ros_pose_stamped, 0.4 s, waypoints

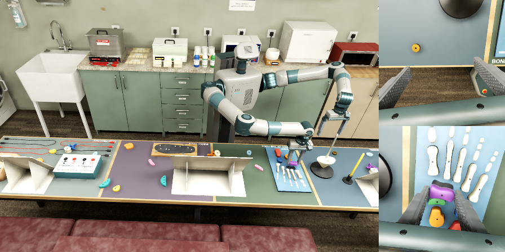R 628 106 64, 0 0 -100, -38 -92 0, 52. L 564 400 166, 0 0 -100, -24 -97 0, 128. Base. Camera 1438 -879 1178, -74 28 -61, 34 94 2
right_pose: {position: {x: 0.6281, y: 0.1060, z: 0.0639}, orientation: {x: 0.981, y: -0.195, z: 0.000, w: 0.000}}
right_gripper: {position: 0.0515}
left_pose: {position: {x: 0.5637, y: 0.3996, z: 0.1663}, orientation: {x: 0.993, y: -0.121, z: 0.002, w: 0.001}}
left_gripper: {position: 0.1280}
base: {forward: 0.0000, left: 0.0000, turn_left: 0.000}

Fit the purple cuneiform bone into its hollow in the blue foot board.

right_pose: {position: {x: 0.6277, y: 0.1040, z: 0.0630}, orientation: {x: 0.981, y: -0.195, z: -0.001, w: 0.001}}
right_gripper: {position: 0.0417}
left_pose: {position: {x: 0.5638, y: 0.3995, z: 0.1662}, orientation: {x: 0.993, y: -0.121, z: 0.002, w: 0.000}}
base: {forward: -0.0001, left: 0.0000, turn_left: 0.000}
